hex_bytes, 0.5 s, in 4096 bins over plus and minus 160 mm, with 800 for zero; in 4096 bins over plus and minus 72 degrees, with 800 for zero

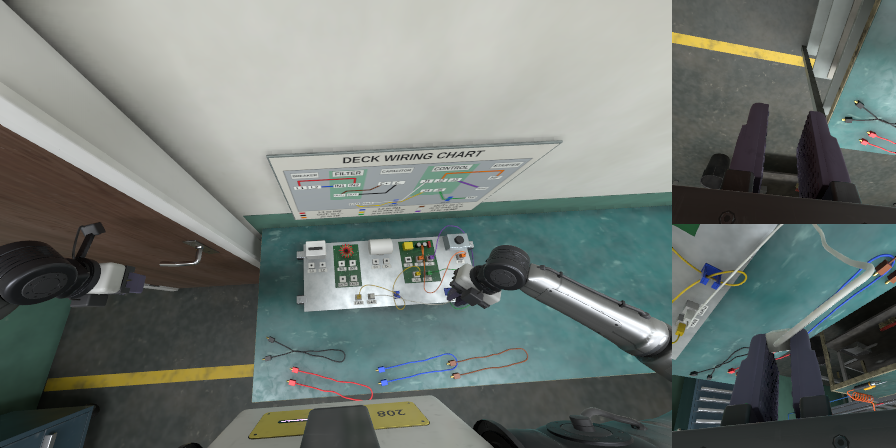R 328 644 37, -22 93 -29, 80 0 -60, 13. L -458 514 55, 0 100 0, 100 0 7, 24. Base. Head -4 69. Camera 852, 0 93 36, 100 0 0

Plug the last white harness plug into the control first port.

B2E39E9487FCB6572AFFF800800800800800800BE9800800800800800
